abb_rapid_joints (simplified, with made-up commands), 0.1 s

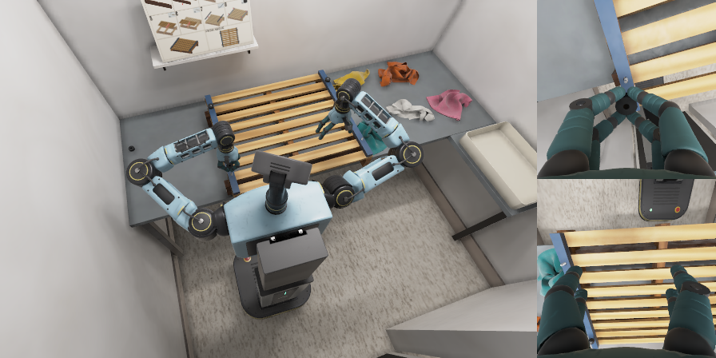R joints 145 80 -116 117 -69 111 128, 362 -350 315, 0 0 -100, 0 100 0, 112, tips 19 -66 131, 19 66 131, -19 66 131, -19 -66 131. L joints 98 42 -81 124 103 -99 160, 355 106 233, 0 1 -100, -22 -97 -1, 2, tips 18 9 131, 19 -9 130, -19 -8 131, -19 7 131. Torso joints 680. Base. Camera -266 125 1245, 45 -14 -88, -26 -96 2
T_ROB_R: MoveAbsJ [144.5,80.2,-116.0,116.6,-69.3,110.5,128.1], v10, fine, tool0;
T_ROB_R: g_MoveTo 111.7;
T_ROB_R: Set_thumb [18.6,-65.9,131.2];
T_ROB_R: Set_index [18.6,65.7,131.2];
T_ROB_R: Set_middle [-18.6,65.7,131.2];
T_ROB_R: Set_ring [-18.6,-65.7,131.2];
T_ROB_L: MoveAbsJ [97.7,42.2,-80.9,123.9,102.7,-98.9,160.1], v10, fine, tool0;
T_ROB_L: g_MoveTo 1.6;
T_ROB_L: Set_thumb [18.4,8.6,130.9];
T_ROB_L: Set_index [18.6,-9.3,130.3];
T_ROB_L: Set_middle [-18.6,-8.1,130.7];
T_ROB_L: Set_ring [-18.6,7.4,131.1];
Set_torso [679.8];
Set_base [0.0,0.0,0.0];

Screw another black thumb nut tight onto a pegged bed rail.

T_ROB_L: MoveAbsJ [97.3,42.4,-80.8,124.1,102.4,-98.8,160.1], v20, fine, tool0;
T_ROB_L: g_MoveTo 0.9;
T_ROB_L: Set_thumb [18.1,8.1,130.3];
T_ROB_L: Set_index [18.6,-9.1,131.2];
T_ROB_L: Set_middle [-18.6,-8.5,130.7];
T_ROB_L: Set_ring [-18.6,7.7,131.3];
